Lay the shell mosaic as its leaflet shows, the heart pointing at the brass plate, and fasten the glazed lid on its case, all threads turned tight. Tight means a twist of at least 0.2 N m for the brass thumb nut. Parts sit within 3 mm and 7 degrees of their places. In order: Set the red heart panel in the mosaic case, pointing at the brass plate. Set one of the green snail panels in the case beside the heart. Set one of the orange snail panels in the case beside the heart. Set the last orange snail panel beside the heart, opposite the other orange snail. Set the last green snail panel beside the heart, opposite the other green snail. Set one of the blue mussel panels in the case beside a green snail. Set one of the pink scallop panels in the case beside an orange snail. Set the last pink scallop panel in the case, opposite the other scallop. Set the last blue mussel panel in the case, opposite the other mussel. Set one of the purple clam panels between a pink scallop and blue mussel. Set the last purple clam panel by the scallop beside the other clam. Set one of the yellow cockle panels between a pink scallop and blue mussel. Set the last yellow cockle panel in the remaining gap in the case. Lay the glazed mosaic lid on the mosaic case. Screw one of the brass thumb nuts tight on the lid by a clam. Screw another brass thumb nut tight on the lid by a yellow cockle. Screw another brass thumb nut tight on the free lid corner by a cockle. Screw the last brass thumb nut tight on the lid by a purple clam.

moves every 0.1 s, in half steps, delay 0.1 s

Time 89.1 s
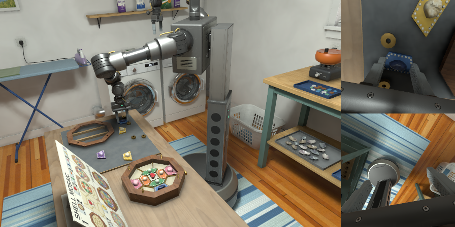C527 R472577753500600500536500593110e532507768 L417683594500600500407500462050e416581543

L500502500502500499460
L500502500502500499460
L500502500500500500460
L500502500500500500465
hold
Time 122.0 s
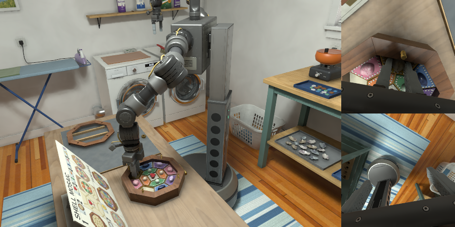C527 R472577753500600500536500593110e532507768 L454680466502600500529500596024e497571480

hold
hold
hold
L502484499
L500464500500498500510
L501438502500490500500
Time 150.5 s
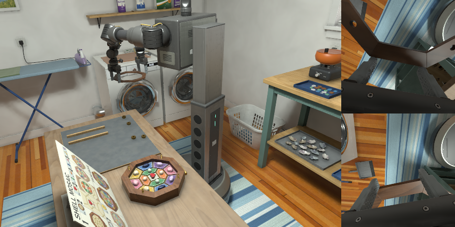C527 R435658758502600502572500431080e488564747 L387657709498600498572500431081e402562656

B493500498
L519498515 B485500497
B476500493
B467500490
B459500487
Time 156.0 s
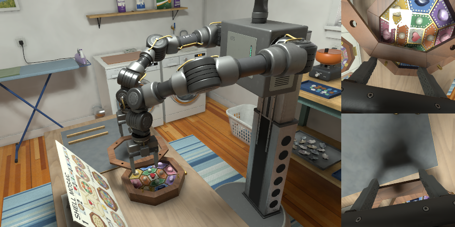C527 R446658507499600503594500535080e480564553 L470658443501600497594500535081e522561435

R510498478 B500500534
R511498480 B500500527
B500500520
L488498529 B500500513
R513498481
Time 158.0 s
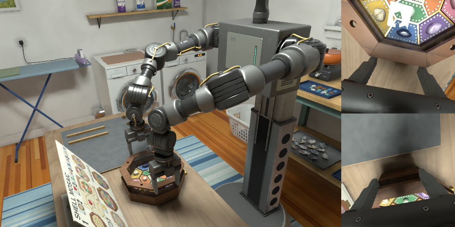C527 R457669491499600503588499547080e479571538 L489669430502600497588500547081e539568420

hold
L490498525
hold
R514502477 L490502525
R516504476495496497500 L491506524508502503500
R516506476 L490510522
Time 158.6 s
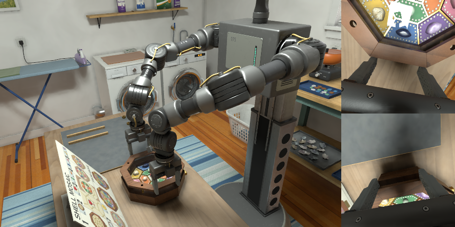C527 R457670491499600503588499547080e479571538 L490670430502600498588500547081e539568420

R516506476495498497500 L488510523508504503500
R514508477 L488508523
R513508478 L488506526
L488504526
R514500477
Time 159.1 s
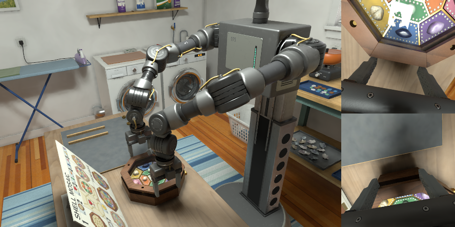C527 R458672490499600504588499547080e481573536 L490672430502600499588499547081e539570420

L488498523
hold
hold
R514504477 L487504525
R514510477 L487510525
R514514477 L490514525
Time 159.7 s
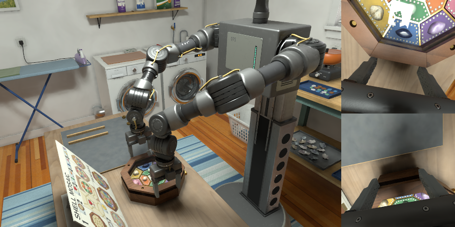C527 R458673490499600504588499547080e481574536 L490673430502600498588499547081e539571420

R514514477 L490512525
R514512477 L490512525
R514510477 L488508526
L488504526
hold
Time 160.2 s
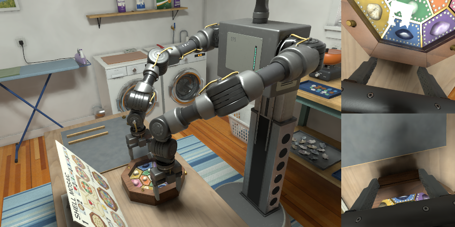C527 R458676490499600504588499547080e482576535 L490676430502600499588499547081e539573421

hold
R511500482 L492500518
R506500489 L495500512
R503500497 L498500504
R497500505 L505500496
R492498512 L508498488
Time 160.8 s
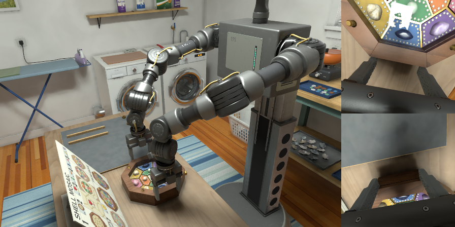C527 R458676490500600503588499547080e481576537 L490677430501600500588499547081e540573420

R489492518 L510490481
R492464515 L507460483501500502500
R494434511 L509428489501496502500
R495420507 L526406490500490500500
R501426504 L550406491500484500500
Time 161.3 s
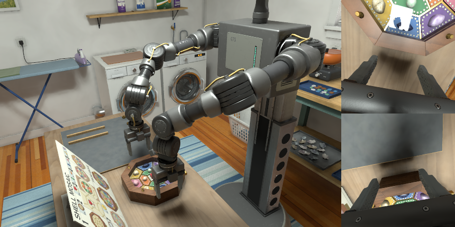C527 R456669494500600501588499548080e477570543 L492669427500600502588500547081e543567414

R503442500 L582422487501480502500
R502462499 L609442482501480502500
R502484499 L622456478502480499500
L625458479502480499500
L620460483502480499500
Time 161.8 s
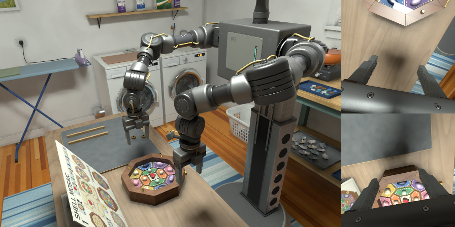C527 R456656494500600501588499548080e474561545 L510651423498600501581501559081e562553395

L614460485502480499500
L599466485502482499500e589470462
L580474488502486499500e573474474
L556484491502492499500
L536490495502494499500
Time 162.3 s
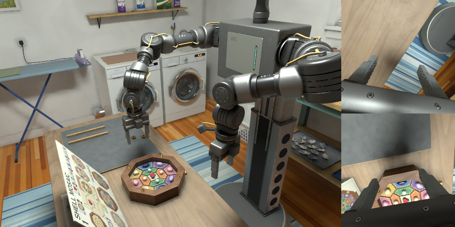C527 R456655494500600501588499548080e474561545 L538640419497600502570501572081e586547383

L519496497
hold
L500502500499500498500
hold
hold
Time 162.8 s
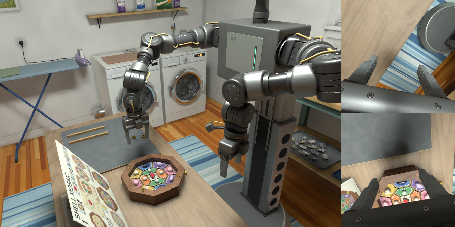C527 R456656494500600501588499548080e475561545 L545638418497600502567500574081e590547381

B500500501
B504500510
B511500526
R499502496 L500504497 B519501544
B525501557
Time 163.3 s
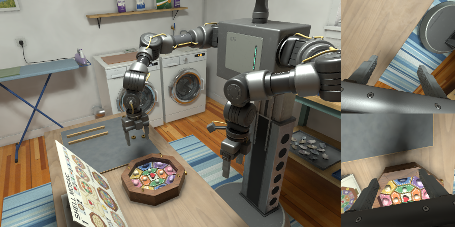C527 R456655491500600501587499550080e473561540 L546637416498600502566500575081e593546380

R501504492 L502506493 B528502564
L503504497 B529502566
B526501559
B522501547
B515500534
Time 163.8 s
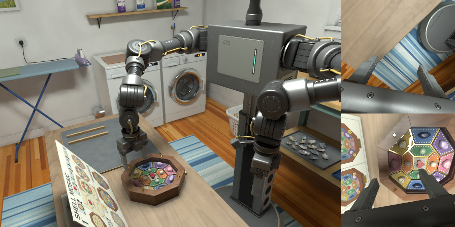C527 R458656449500600501573499568080e464561504 L564638397497600502547500588081e617547374

L498500504
R497502505 L497500503
hold
hold
hold
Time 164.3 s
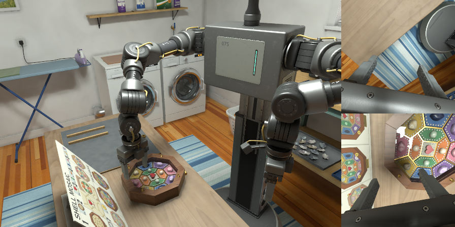C527 R460656439500600501569499573080e462561494 L569638393497600501541500591081e623547373

hold
hold
hold
hold
hold
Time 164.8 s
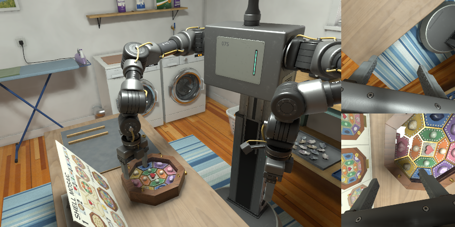C527 R460656439500600501569499573080e462561494 L568638393497600501541500591081e622547373

hold
R496504520500504500500
R488506545500508500460
R481510578500512500500
R476514603500516500500
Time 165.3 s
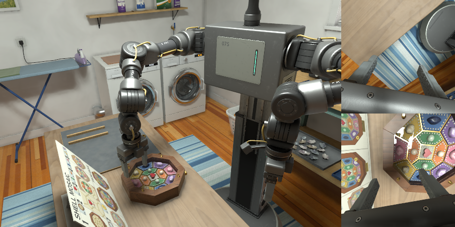C527 R460656442500600501570499571080e459560498 L569638393497600501541500591081e622547373

R472516623500520500500
R470516627500522500500
R471516628500522500500
R470516630502522499500
R470516633502522499500
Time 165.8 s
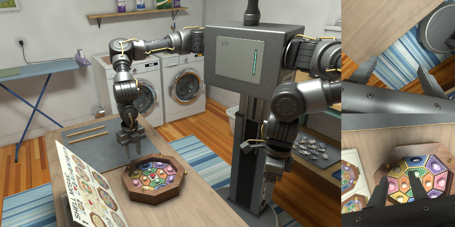C527 R453659473499600501582500558040e443561525 L568638394497600501541500591081e623547373

R470516630499522498500
R471518631500522500500
R470518630500522500500e488496630
R470516630500522500500e497494622
R470516630500522500500
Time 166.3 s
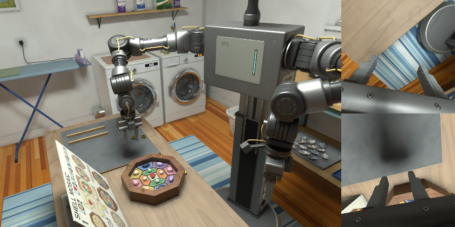C527 R445663507500600500591500541040e436563557 L568638394497600501541500591081e623547373

R470516630502522499500
R470516630502522499500
R470516630500522500500
R470516630500522500500
R471520631500522500500
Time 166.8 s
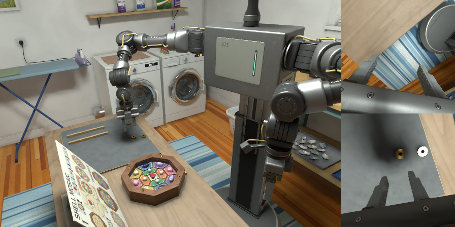C527 R438666537500600501597500523040e441564590 L568638394497600501541500591081e623547373

R471522628500522500500
R470526624500522500500
R472528617500520500500
R476526600501516502500
R480522581501514502500
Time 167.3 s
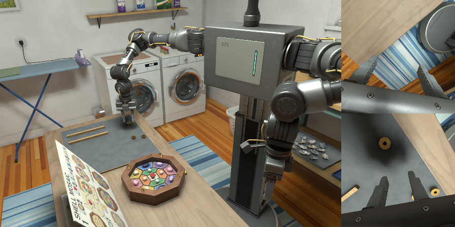C527 R431671570501600500600499504040e454565615 L568638394497600501541500591081e623547373

R488516556500510500500
R492512536
R495506518
hold
hold
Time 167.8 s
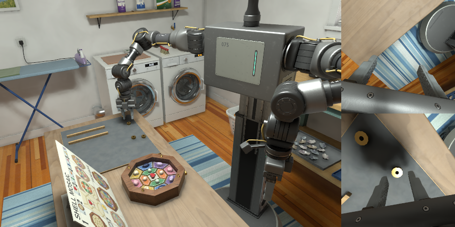C527 R428675587501600500600499495040e458565620 L568638394497600501541500591081e623547373

hold
R499516498
R499530498
R499540498
R499540498
R499532498500502503500
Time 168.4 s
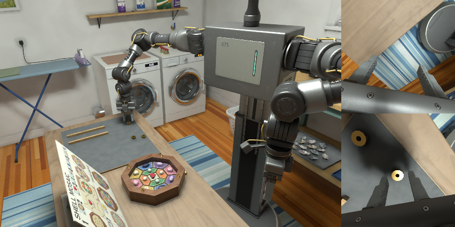C527 R427680587501600500600499495040e456567617 L568638394497600501541500591081e623547373

R499522498
R498514501
hold
hold
hold
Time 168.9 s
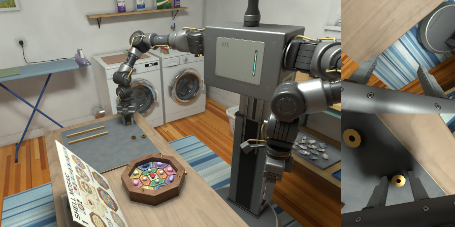C527 R427685587500600500600500494040e454568615 L568638394497600501541500591081e623547373

R502502499500500500460
hold
hold
hold
hold
hold
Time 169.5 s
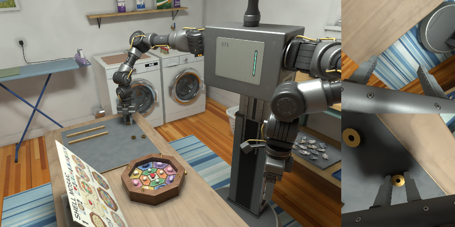C527 R427685587500600500600500494024e454568615 L568638394497600501541500591081e623547373

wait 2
R500484500
R500460500500498500500
R503432495500488500500
R511416482500476500500
R529428451502464499500
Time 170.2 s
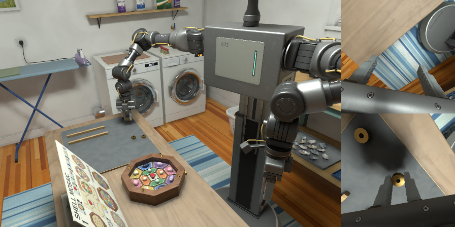C527 R427677586499600500600501498024e457566619 L568638394497600501541500591081e623547373

R547452417502458499500
R557476395502456499500
R560486389500456497500
R561490388499456498500
R563488389500456500500
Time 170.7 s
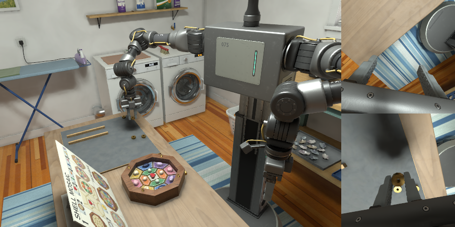C527 R440664563500600500593500536024e454565615 L568638393497600501541500591081e623547373

R564488391500456500500e448498404
R563488389499456498500
R561490391499456498500
R563490389500456500500
R561488391500456500500
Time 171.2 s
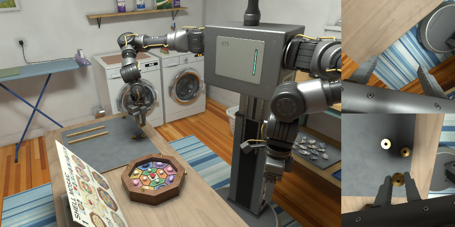C527 R456661535500600500572500570024e441566590 L568638394497600501541500591081e622547373

R563488389500456500500e479494354
R563494389502456499500e489496353
R561500391500456500500e503490349
R560510395499458498500e516484354
R555514404499462498500e523486371
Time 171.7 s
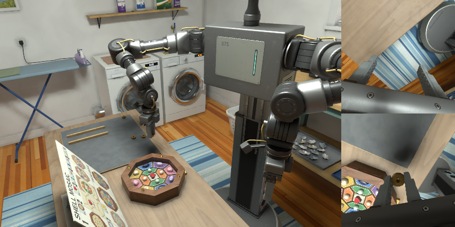C527 R471659506500600500539500592024e437567552 L568638394497600501541500591081e622547373

R547514420499468498500e527498397
R538512435499474498500e525506422
R527508455500484500500
R516504470498490501500
R508504485
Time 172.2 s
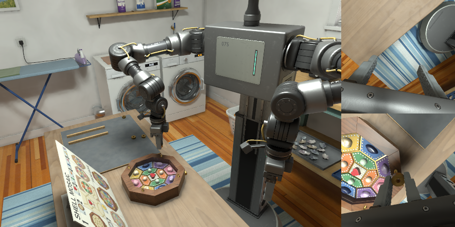C527 R481662488500600500517500599024e442567527 L568638393497600501541500591081e623547373

hold
hold
hold
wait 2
R498502501
hold
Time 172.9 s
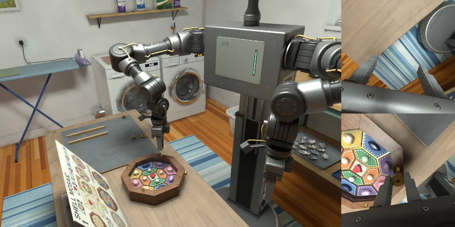C527 R482662487500600500516500599024e443567525 L568638394497600501541500591081e623547373

hold
hold
R500504500500494500500
R500508500500486500500
R500512500500476500500
R500514500500468500500
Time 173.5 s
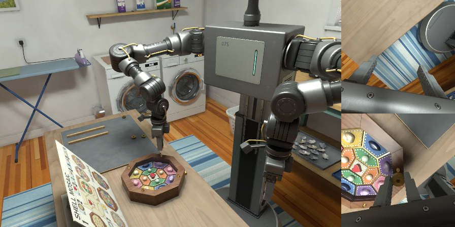C527 R481663487500600500512500599024e443567525 L568638394497600501541500591081e623547373

R502516499500464500500
R502516499500464500500
R500516500500464500500
R500514500500468500500
R500516500500474500500
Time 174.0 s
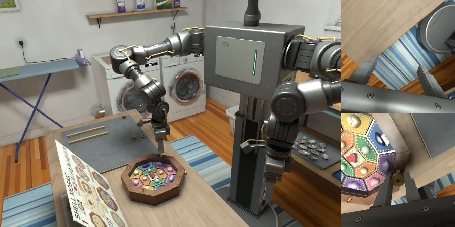C527 R482666487500600500481500598024e443570525 L568638394497600501541500591081e623547373

R500518500500482500500
R500520500500490500500
R500520500500496500500
R500518500
R500516500
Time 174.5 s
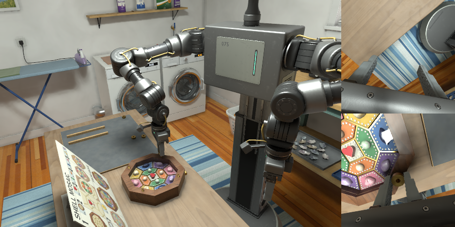C527 R482670487500600500467500594024e444572524 L568638394497600501541500591081e623547373

hold
hold
R500502500
hold
R500502500500506500500
R500502500500544500500
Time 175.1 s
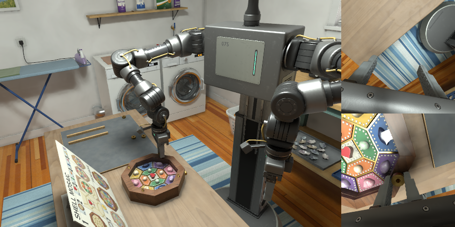C527 R482672487500600500467500594024e444574524 L568638394497600501541500591081e623547373

R500502500500586500500
R500502500500608500500e497504508
R500502500500614500500
R500502500500614500500
R500502500498612501500
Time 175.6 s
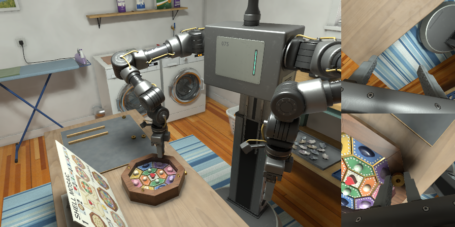C527 R482672487500600500536500593024e444576526 L568638394497600501541500591081e623547373

R500502500498612501500e498506507
R500502500499614498500
R500502500497612500500
R500502500498612501500e499488496
R500502500500612500500e499480490
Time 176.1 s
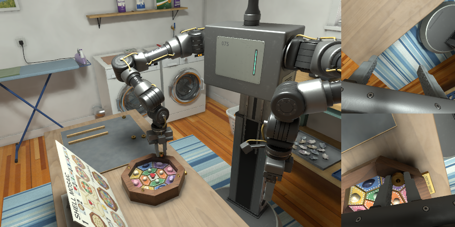C527 R482672487500600500596500529024e444580528 L568638394497600501541500591081e622547373

R500502500500612500500
R500502500500614500500
R500502500499612498500e500500503
R500502500499612498500e499480493
R500502500500612500500
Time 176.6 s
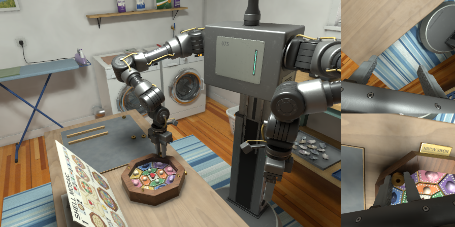C527 R482672487500600499569500428024e444580528 L568638394497600501541500591081e622547373

R500502500500614500500
R500502500500612500500
R500502500500614500500e497488497
R500502500499614498500e499480493
R500502500499612498500
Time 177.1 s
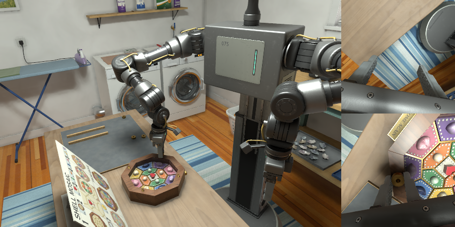C527 R482672487499600500476500403023e444579527 L568638394497600501541500591081e622547373

R500502500500614500500
R500502500500614500500e498502504
R500502500499612498500e499484496
R500502500499612498500
R500502500500612500500
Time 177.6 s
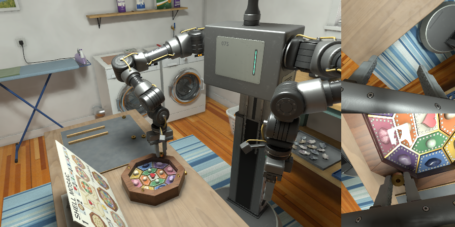C527 R482672487500600500409500459023e444579527 L568638394497600501541500591081e622546373

R500502500499614498500e500504506
R500502500499606498515
R500502500500570500500
R500502500500524500500
R500504500500464500500
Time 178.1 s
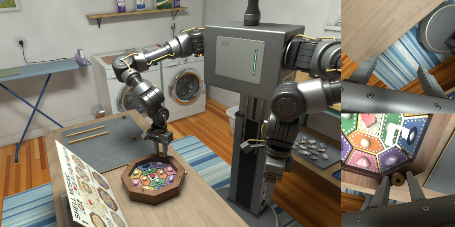C527 R482672487500600500416500554038e444580528 L568638394497600501541500591081e622547373

R500504500500416500500
R500502500500390500500e498480494
R501500502500384500500
R500500500500384500500
R500502500500384500500
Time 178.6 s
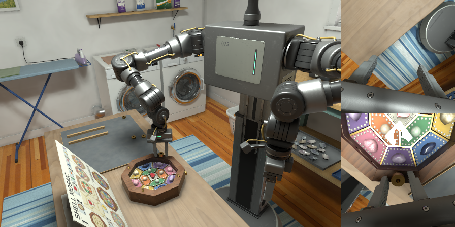C527 R482672487500600500400500501038e444578527 L568638394497600501541500591081e622546373

R500502500500384500500e499476490
R500502500500384500500
R500502500501384502500
R501502502501386502500
R500502500500386500500e501480492
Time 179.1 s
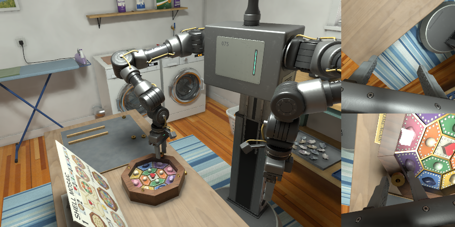C527 R482672487500600500448500415038e444575525 L568638394497600501541500591081e622547373

R500502500500386500500
R498502501500384500500
R500502500500386500500e501478492
R500502500500386500500
R500502500500386500500
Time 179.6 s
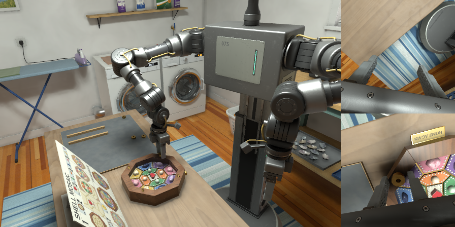C527 R482672487500600500554500416038e444571523 L568638394497600501541500591081e622547373

R500502500500386500500
R500500500500386500500e502476490
R500500500500386500500
R500502500500386500500
R500502500500386500500e498498504
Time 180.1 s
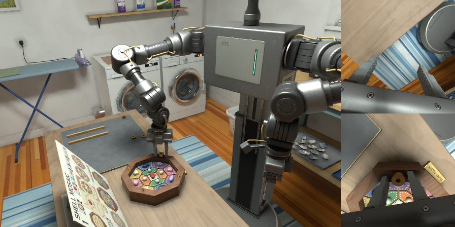C527 R482672487500600500600500503038e445567520 L568638394497600501541500591081e622547373

R500502500500386500500
R498502501500386500500
R498502501500388500500e500492500
R500502500500384500500e497498505
R500502500500386500462
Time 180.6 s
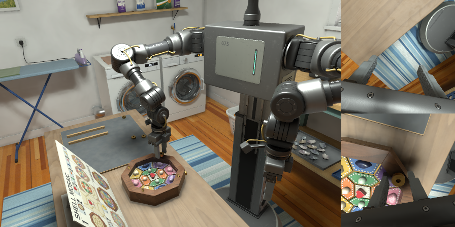C527 R481672487500600499550501586038e445567520 L568638394497600501541500591081e622546373

R500502500501384502500
R500502500501394502500
R500502500500432500500
hold
R500502500500496500500
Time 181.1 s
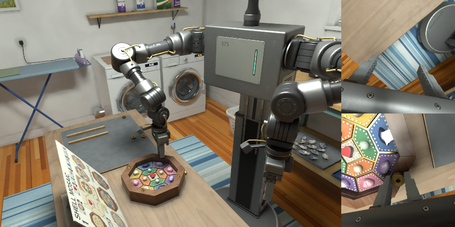C527 R481672487500600500463500593024e445566519 L568638393497600501541500591081e623547373

hold
hold
R500502500500500500500
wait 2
R500502500500544500500
R500502500500590500500
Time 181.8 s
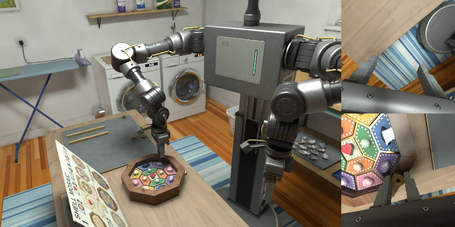C527 R481672487500600500462500592024e445566519 L568638394497600501541500591081e623547373

R500502500500612500500e494504511
R500502500500614500500
R500502500500614500500
R500502500499612498500
R500502500499612498500
